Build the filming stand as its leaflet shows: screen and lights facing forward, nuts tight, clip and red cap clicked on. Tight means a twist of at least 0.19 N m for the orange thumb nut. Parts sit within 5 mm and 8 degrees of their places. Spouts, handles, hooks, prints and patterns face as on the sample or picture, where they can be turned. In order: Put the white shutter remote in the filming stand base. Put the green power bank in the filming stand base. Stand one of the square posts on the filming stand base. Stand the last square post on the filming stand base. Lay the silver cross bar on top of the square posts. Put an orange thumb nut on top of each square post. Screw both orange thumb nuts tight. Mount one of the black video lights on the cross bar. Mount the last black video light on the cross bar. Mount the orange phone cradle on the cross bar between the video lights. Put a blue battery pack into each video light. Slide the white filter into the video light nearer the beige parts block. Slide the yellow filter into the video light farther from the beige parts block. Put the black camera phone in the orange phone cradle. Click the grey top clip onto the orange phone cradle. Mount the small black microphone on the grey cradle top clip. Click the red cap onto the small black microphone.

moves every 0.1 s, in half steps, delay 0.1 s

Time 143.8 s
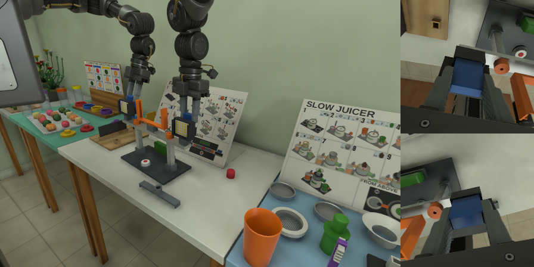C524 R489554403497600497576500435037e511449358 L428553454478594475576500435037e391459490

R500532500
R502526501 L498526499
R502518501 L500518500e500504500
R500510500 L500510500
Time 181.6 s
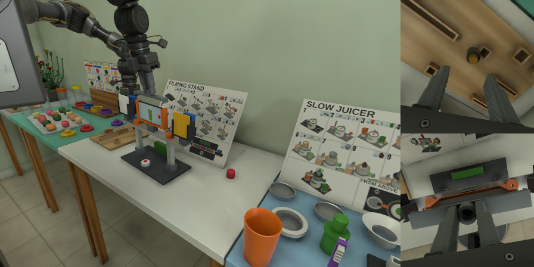C524 R454538425513598515577499436022e488444378 L412581502500600499524501597045e362475499

L496522503
L500508500
hold
hold
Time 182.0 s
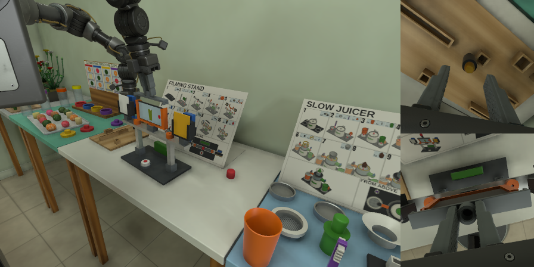C524 R454539424513598515577500436022e488445379 L411585503500600499524501597045e362479499

hold
R501506498
R502512496499500502500
R499518497
R501518498 L500500500
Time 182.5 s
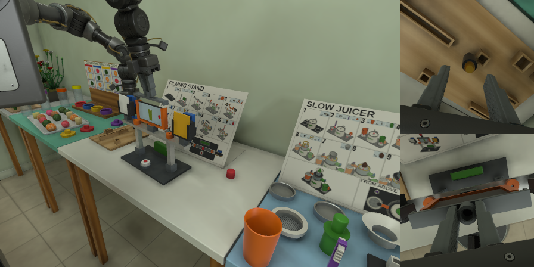C524 R454540424513598515577500436022e488446379 L411585503500600499524501597045e362479499

R500518500
R500516500
hold
R501504498
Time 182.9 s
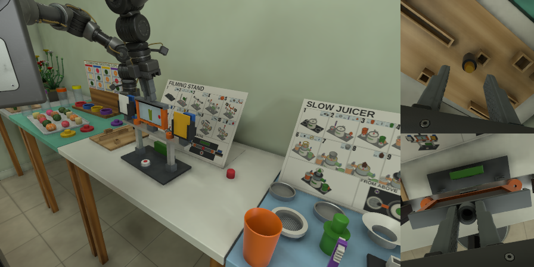C524 R454543424512598515577500436022e489449380 L411585503500600499524501597045e362479499

hold
hold
hold
hold
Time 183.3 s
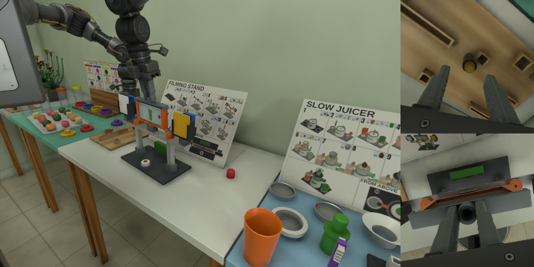C524 R454543424512598515577500436022e489449380 L411585503500600499524501597045e362479499

hold
R500512500
R502520501
R502528501
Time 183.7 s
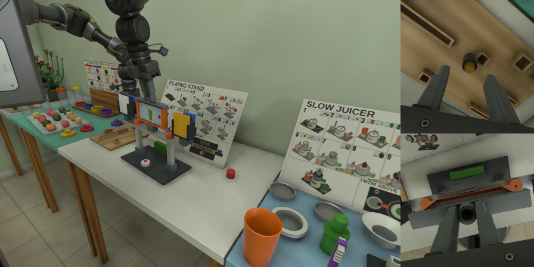C524 R454543424512598515577500436022e489449380 L411585503500600499524501597045e362479499

R502534501
R504536502
R504534502
R504522502
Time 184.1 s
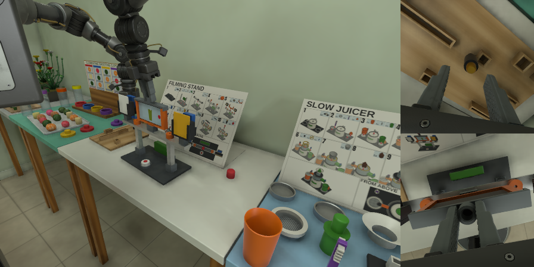C524 R454544424513598516577500436023e489449380 L411585502500600500524500597045e362479499

R502512501
R502500501
R501492498
R501490498
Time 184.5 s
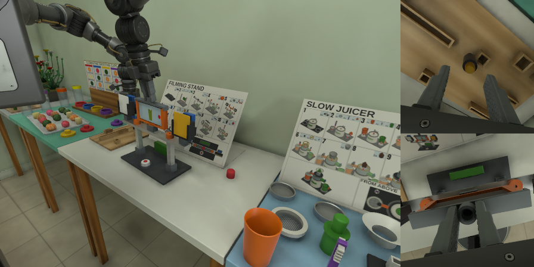C524 R454544424512598515577500436022e489449380 L411586503500600499524501597045e362479499

hold
hold
hold
hold
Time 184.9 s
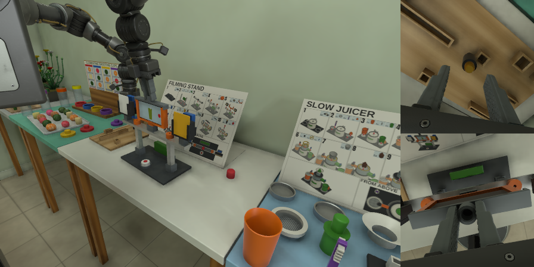C524 R454542424512598515577500436022e489449379 L411585503500600499524501597045e362479499

hold
R498504499
R499508497e496500503
R499508497
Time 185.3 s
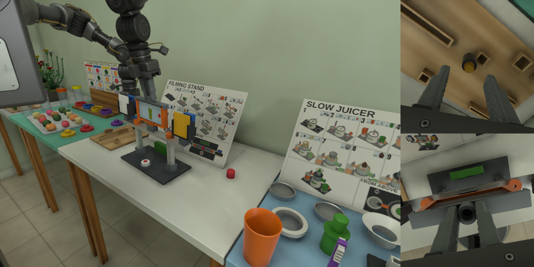C524 R455543424512598515577500436022e489449380 L411585503500600499524501597045e362479499

hold
hold
R500502500500500500515
hold
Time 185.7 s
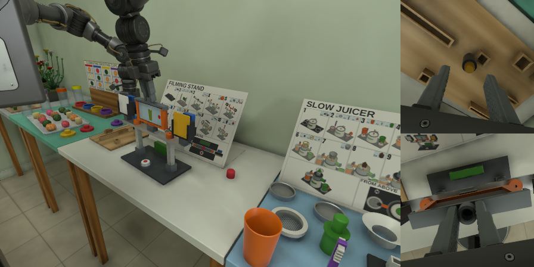C524 R454544424512598515577500436022e489448380 L411585503500600499524501597045e362479499

hold
hold
R500496500 L500502500
R500482500 L499520502
R501468498 L498540504502500501500
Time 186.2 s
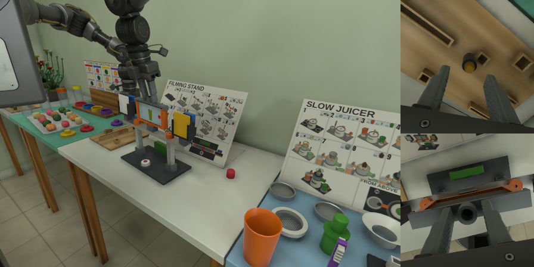C524 R454543424512598515577500436037e489449380 L411586503500600499524501597045e362479499

R501464498 L498554504
R501470498 L501556503e507546495
R500482500 L500546500
L500536500
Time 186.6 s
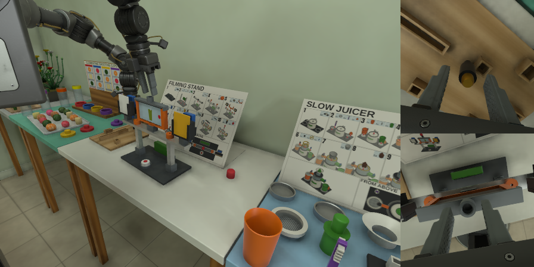C524 R454537424512598515577500436037e489444378 L411596504499600500524500597045e364485498

R500498500 L502518501
hold
hold
L499498497500500500472
hold
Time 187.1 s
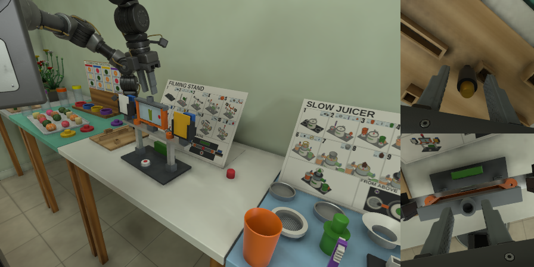C524 R455537424512598515577500436037e489444378 L411599504500600500524500597045e365489497

L500500500
hold
hold
hold
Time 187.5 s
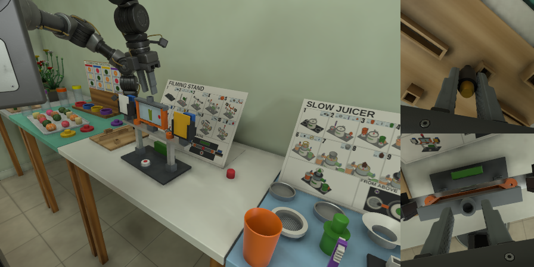C524 R454537424512598515577500436037e489444378 L411599503500600500524500597022e365489497

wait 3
R507478499499502502500 L500482500
R522460495499506502500 L501462498
R557456488500518504500e536468458 L503440495
R590472480501532507503e550466442 L504430487500504500500
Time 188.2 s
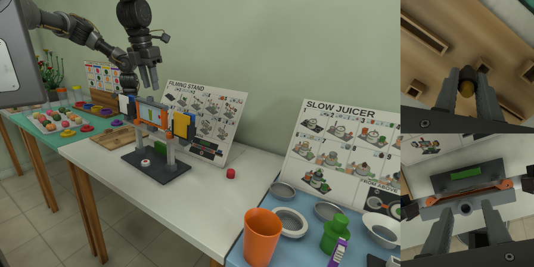C524 R457532424512598514575500434037e490441376 L411595504500600500524500597022e364487498

R613496473502546510500e563484435 L518416469500512500500
R621520472502556510507e570512439 L531408451500522500500
R617540470501564512500e571540446 L540406437500528500500
R612552472501570512505e566552452 L543410430499532502500
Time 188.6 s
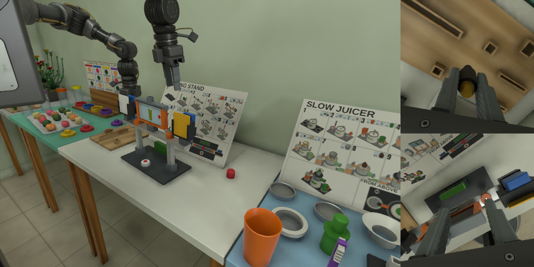C524 R478532419510599512551505414045e501439365 L415578497500600500533499594022e362478499

R603562472501574512500e559560457 L544416424499536502500
R598572472501578512500e552566461 L546418420499540502500
R594580472499580511500 L548422419500542500500
R588584474499580511500 L548426419499542502500
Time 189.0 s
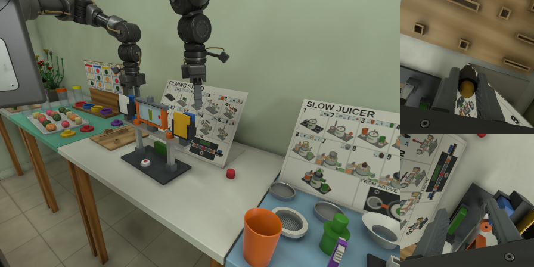C524 R498545413506599508502508400050e513450356 L423562482500600501555500584022e369468497

R583590476497578510500 L548428419499542502500e562444477
R578596478497576510503 L548432421499542502500e567428468
R570602479496574507500 L548432419500542500500e568426462
R563604480496570505500 L548434416500542500500e567436459
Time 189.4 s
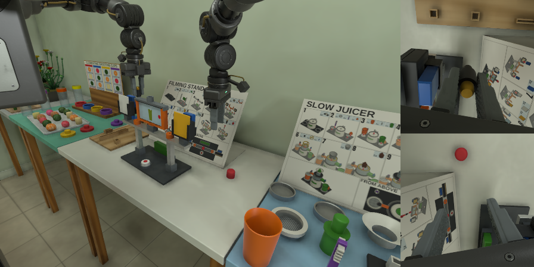C524 R514563409502600504452504413053e519465352 L432548467500600501576500565022e381457493

R554608482496562503500 L549434413498542499500e564446456
R545610486496554503500 L550436411497542501500e567448450
R531602491499540502500 L551438409499540502500
R521588494499528502500 L551440405500536500500
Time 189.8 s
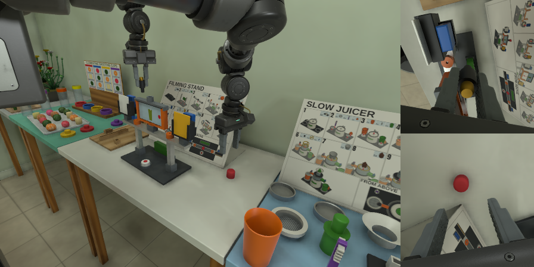C524 R524583406500600500421500439053e519482352 L442536450500600500591500541022e394445484

R510568498500514500500 L550448402500532500500
R504546500 L546458402500528500500
R500522500 L539482412500522500500
L531506428498514499500e553500450
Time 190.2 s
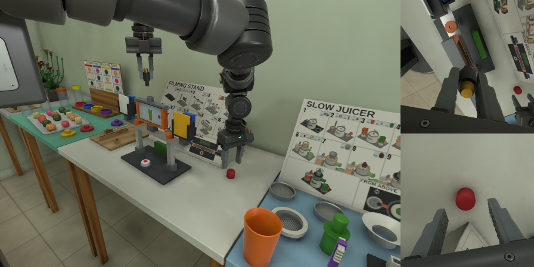C524 R526596405499600500416500447053e516493354 L451526431499600501598500521022e408437472

L517526455e536512473
L509530482498502499500
L501520498
L499508502
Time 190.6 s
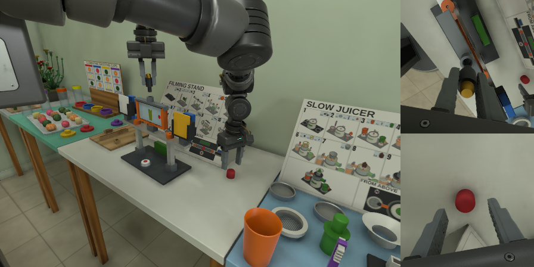C524 R526596405500600500416500446053e516494354 L455531423500600500599500517022e416438465

hold
hold
R500500500
L500504500
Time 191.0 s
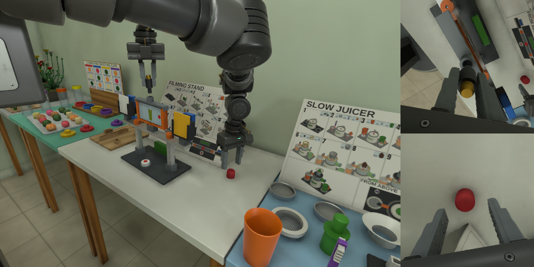C524 R526596405500600500416500446053e516494354 L455531423500600500599500517022e416439465

L499510502
L499514502
L500516500502500501500
L500516500
